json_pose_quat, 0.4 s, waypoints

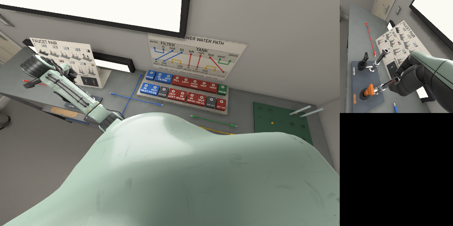R 687 373 1092, 3 -2 -100, 98 20 2, 9, tips 23 36 149, 21 74 150, 8 54 84, -14 50 75. Base. Camera 86 -20 1641, 38 -14 -91, -34 -94 0
{"arm": {"position": [0.687, 0.373, 1.092], "rotation": [0.018, 0.632, 0.775, -0.001], "gripper": 0.009, "thumb": [0.023, 0.036, 0.149], "index": [0.021, 0.074, 0.150], "middle": [0.008, 0.054, 0.084], "ring": [-0.014, 0.050, 0.075]}, "base": [0.000, 0.000, 0.000]}

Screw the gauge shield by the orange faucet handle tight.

{"arm": {"position": [0.687, 0.373, 1.093], "gripper": 0.000, "thumb": [0.006, 0.043, 0.149], "index": [0.037, 0.067, 0.150]}}
